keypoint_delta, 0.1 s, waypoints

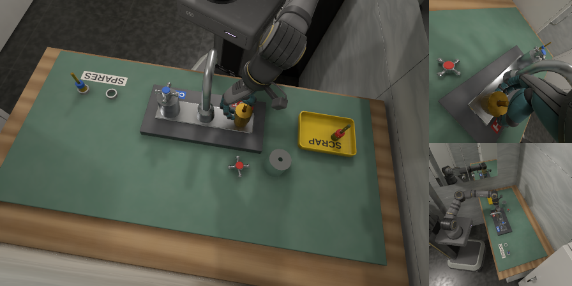R 97 536 309, 34 94 -3, -94 34 7, 32, tips -7 20 101, 23 64 105, 5 64 105. Base. Camera 616, 5 92 39, 100 -5 0

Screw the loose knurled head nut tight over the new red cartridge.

R501458498524491500479509503t514483503i499513500m501513500 B500500500
